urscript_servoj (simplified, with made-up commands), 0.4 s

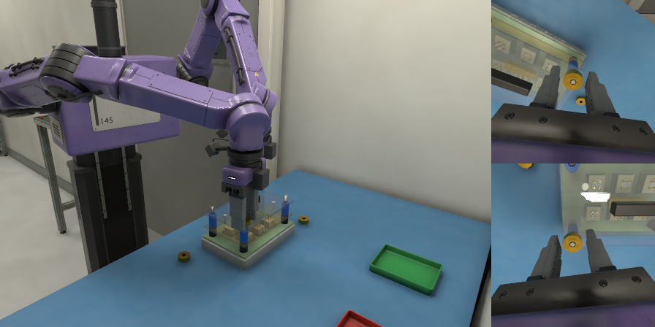R joints 107 -8 53 48 -24 -89 52, 594 34 110, 0 0 -100, -33 94 0, 39. L joints 147 0 12 108 2 -47 56, 478 173 108, 0 0 -100, -43 90 0, 39. Torso joints 690. Base. Camera 1050 -369 457, -70 62 -35, 66 75 1
right: servoj([1.8638, -0.1380, 0.9232, 0.8458, -0.4155, -1.5502, 0.9029])
right: rq_move(150)
left: servoj([2.5743, -0.0038, 0.2088, 1.8909, 0.0393, -0.8140, 0.9711])
left: rq_move(149)
set_torso([0.690])
set_base([0.000, 0.000, 0.0000])

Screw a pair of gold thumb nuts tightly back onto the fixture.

right: servoj([1.8010, -0.0996, 1.0648, 0.8428, -0.5517, -1.6186, 0.1690])
right: rq_move(255)
left: servoj([2.6002, -0.1775, 0.1057, 1.8871, 0.3580, -0.8173, 1.5282])
left: rq_move(255)
